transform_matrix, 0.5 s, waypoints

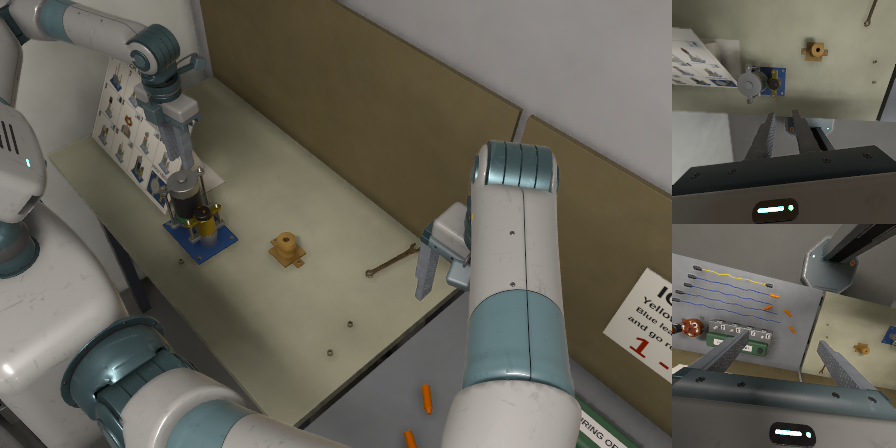R 424 -429 537, 0 0 -100, 0 100 0, 128. L 444 275 351, -1 1 -100, 13 -99 -1, 32. Base. Camera 11 -585 1202, 47 45 -76, 69 -72 1
right matrix: -1.000 0.000 -0.002 0.424 0.000 1.000 0.000 -0.429 0.002 0.000 -1.000 0.537; gripper: 0.128
left matrix: 0.992 0.127 -0.007 0.444 0.127 -0.992 0.007 0.275 -0.006 -0.008 -1.000 0.351; gripper: 0.032
base: 0.000 0.000 0.000

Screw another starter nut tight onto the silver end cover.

right matrix: -1.000 0.000 -0.002 0.424 0.000 1.000 0.002 -0.429 0.002 0.002 -1.000 0.537
left matrix: 0.721 0.692 -0.004 0.453 0.692 -0.721 -0.005 0.137 -0.007 0.001 -1.000 0.253
